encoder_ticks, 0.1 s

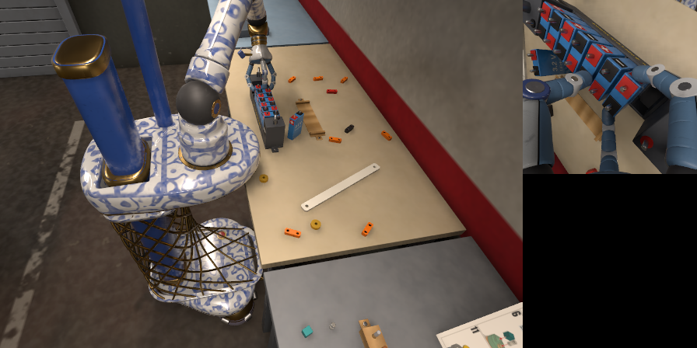R joints -55 49 13 82 -24 86 -14, 302 336 961, 0 -61 -79, 0 79 -61, 55, tips 0 -31 145, 34 17 146, -33 17 146. Torso joints 586. Base. Camera 80 -659 1607, 15 64 -75, 98 -19 3
1420,2605,2198,2984,1779,3031,1892,55,0,-31,145,34,17,146,-33,17,146,586,0,0,2048

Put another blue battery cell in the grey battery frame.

1420,2605,2199,2984,1779,3030,1892,41,0,-31,145,25,14,144,-24,14,144,586,0,0,2048
